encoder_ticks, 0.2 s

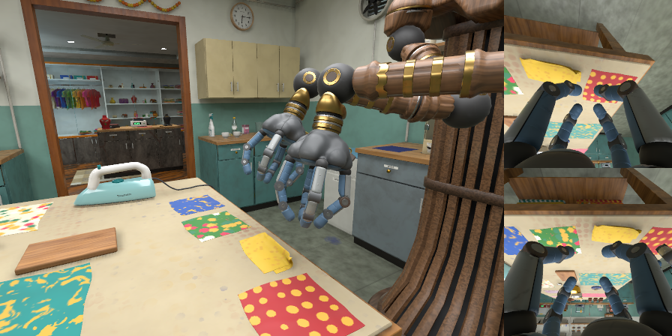R joints -63 58 85 108 -41 -79 -84, 773 -148 1023, 50 0 -86, 61 71 36, 77, tips 0 -48 178, 49 0 179, 0 48 179, -48 0 179. L joints 25 69 -90 88 51 -84 28, 794 51 984, 32 7 -94, -77 60 -22, 39, tips 0 29 179, 29 0 179, 0 -30 179, -29 0 179. Torso joints 453. Camera 1134 461 1211, -46 -86 -23, -88 47 -2
1327,2709,3020,3274,1583,1145,1090,77,0,-48,178,49,0,179,0,48,179,-48,0,179,2335,2838,1023,3053,2623,1087,2369,39,0,29,179,29,0,179,0,-30,179,-29,0,179,453

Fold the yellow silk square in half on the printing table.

1327,2709,3019,3275,1583,1143,1089,77,0,-49,178,48,0,179,0,48,179,-49,0,179,2286,2840,1038,2952,2676,1075,2370,35,0,27,179,26,0,179,0,-27,179,-26,0,179,452
